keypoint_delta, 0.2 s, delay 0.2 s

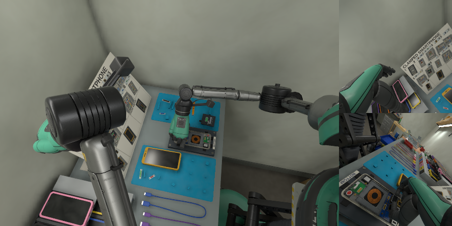R 50 743 349, 0 100 0, -18 0 -98, 9, tips 18 30 107, 18 62 108, 7 45 64, -10 42 57, -21 41 52. L -181 364 162, 0 100 0, 94 0 -35, 96, tips 15 12 123, 21 -106 124, 4 -106 125, -13 -107 122, -28 -104 102. Base. Camera 1617, -1 84 55, 100 1 0

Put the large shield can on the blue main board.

R499509500499499491502499508t499503498i501495498m500500500r500499500l500500500 L500500500 B500500500
